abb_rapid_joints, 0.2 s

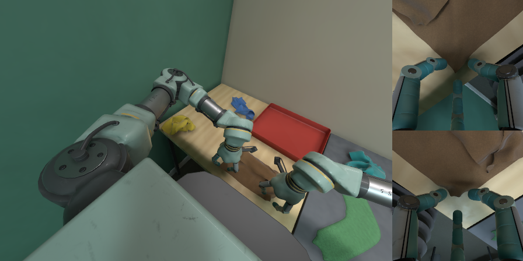R joints 85 29 -104 125 -133 95 -31, 367 -94 48, 0 0 -100, 20 -98 0, 40, tips 0 -28 147, 24 14 147, -24 14 147. L joints 82 33 -102 127 -136 98 -43, 367 116 45, 1 0 -100, -32 -95 -1, 40, tips 0 28 147, 24 -14 147, -24 -14 147. Torso joints 361. Base. Camera 85 49 591, 49 41 -77, 64 -77 0
T_ROB_R: MoveAbsJ [84.5,28.8,-104.4,125.3,-133.0,94.6,-31.2], vmax, fine, tool0;
T_ROB_R: g_MoveTo 39.9;
T_ROB_R: Set_thumb [0.0,-28.0,146.9];
T_ROB_R: Set_index [24.0,13.9,146.8];
T_ROB_R: Set_middle [-24.5,14.0,146.7];
T_ROB_L: MoveAbsJ [81.8,32.8,-101.9,126.7,-136.0,97.7,-42.5], vmax, fine, tool0;
T_ROB_L: g_MoveTo 39.8;
T_ROB_L: Set_thumb [0.0,27.7,146.5];
T_ROB_L: Set_index [23.9,-14.2,147.0];
T_ROB_L: Set_middle [-24.5,-14.1,146.8];
Set_torso [361.5];
Set_base [0.0,0.0,0.0];

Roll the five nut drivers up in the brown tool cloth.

T_ROB_R: MoveAbsJ [83.3,28.7,-105.1,124.8,-134.2,93.9,-31.0], vmax, fine, tool0;
T_ROB_R: g_MoveTo 40.0;
T_ROB_R: Set_thumb [0.0,-28.5,146.9];
T_ROB_R: Set_index [24.0,14.1,146.8];
T_ROB_R: Set_middle [-24.6,14.0,146.7];
T_ROB_L: MoveAbsJ [80.8,33.0,-102.6,126.1,-136.9,97.0,-42.7], vmax, fine, tool0;
T_ROB_L: Set_thumb [0.0,27.8,146.5];
T_ROB_L: Set_index [23.9,-14.3,147.0];
T_ROB_L: Set_middle [-24.6,-14.1,146.7];
Set_base [0.1,0.1,0.0];
